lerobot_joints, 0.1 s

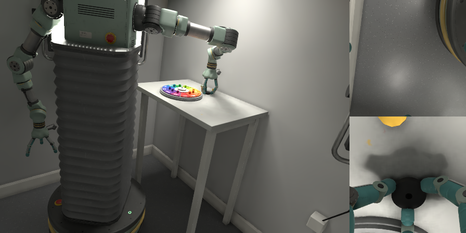R joints 58 81 -80 91 -119 81 -29, 378 -553 874, 0 0 -100, -96 -29 0, 36, tips 0 -25 145, 23 13 145, -23 13 145. L joints 7 41 -91 58 -163 20 -25, 106 388 456, 0 0 -100, 0 -100 0, 142, tips 0 82 147, 71 -41 147, -71 -41 147. Torso joints 433. Base. Camera -1107 -372 1288, 92 0 -38, 5 -99 13
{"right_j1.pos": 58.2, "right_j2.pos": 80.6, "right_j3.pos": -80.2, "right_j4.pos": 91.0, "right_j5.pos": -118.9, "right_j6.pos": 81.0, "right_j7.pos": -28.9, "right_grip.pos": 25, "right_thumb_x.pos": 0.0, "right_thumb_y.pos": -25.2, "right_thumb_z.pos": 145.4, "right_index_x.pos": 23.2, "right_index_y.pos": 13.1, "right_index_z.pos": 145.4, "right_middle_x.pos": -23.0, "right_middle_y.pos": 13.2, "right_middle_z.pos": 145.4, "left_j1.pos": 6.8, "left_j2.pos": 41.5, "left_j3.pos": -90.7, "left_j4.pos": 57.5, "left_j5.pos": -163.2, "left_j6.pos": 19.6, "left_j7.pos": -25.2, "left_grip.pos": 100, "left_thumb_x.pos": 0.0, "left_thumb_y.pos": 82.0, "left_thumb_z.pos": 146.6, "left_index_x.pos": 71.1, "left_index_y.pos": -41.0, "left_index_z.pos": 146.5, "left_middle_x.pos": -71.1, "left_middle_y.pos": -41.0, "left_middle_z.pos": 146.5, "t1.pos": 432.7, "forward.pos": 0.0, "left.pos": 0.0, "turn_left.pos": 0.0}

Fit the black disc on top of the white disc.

{"right_j1.pos": 58.3, "right_j2.pos": 80.8, "right_j3.pos": -80.2, "right_j4.pos": 91.1, "right_j5.pos": -118.8, "right_j6.pos": 81.2, "right_j7.pos": -29.1, "right_grip.pos": 15, "right_thumb_x.pos": 0.0, "right_thumb_y.pos": -12.7, "right_thumb_z.pos": 140.8, "right_index_x.pos": 6.5, "right_index_y.pos": 3.6, "right_index_z.pos": 137.9, "right_middle_x.pos": -6.0, "right_middle_y.pos": 3.3, "right_middle_z.pos": 137.8, "left_j1.pos": 6.8, "left_j2.pos": 41.5, "left_j3.pos": -90.6, "left_j4.pos": 57.7, "left_j5.pos": -163.3, "left_j6.pos": 19.8, "left_j7.pos": -25.2, "left_grip.pos": 100, "left_thumb_x.pos": 0.0, "left_thumb_y.pos": 82.0, "left_thumb_z.pos": 146.6, "left_index_x.pos": 71.1, "left_index_y.pos": -41.1, "left_index_z.pos": 146.5, "left_middle_x.pos": -71.1, "left_middle_y.pos": -41.0, "left_middle_z.pos": 146.5, "t1.pos": 432.5, "forward.pos": 0.1, "left.pos": -0.1, "turn_left.pos": 0.0}
